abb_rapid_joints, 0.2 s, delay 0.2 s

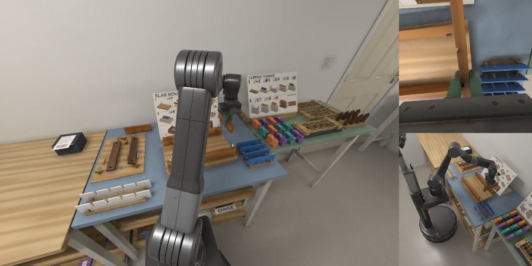R joints 30 39 64 0 77 -32, 520 -348 1030, 0 -1 -100, 2 -100 1, 14. Torso joints 437. Base. Camera -85 -24 1491, 76 -20 -62, -26 -97 0
MoveAbsJ [30.5,38.8,64.2,-0.3,76.7,-31.6], vmax, fine, tool0;
g_MoveTo 13.7;
Set_torso [437.3];
Set_base [0.0,0.0,0.0];

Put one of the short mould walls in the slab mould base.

MoveAbsJ [30.2,35.5,77.4,0.2,67.1,-32.4], vmax, fine, tool0;
g_MoveTo 0.0;
Set_base [0.0,-0.1,0.0];
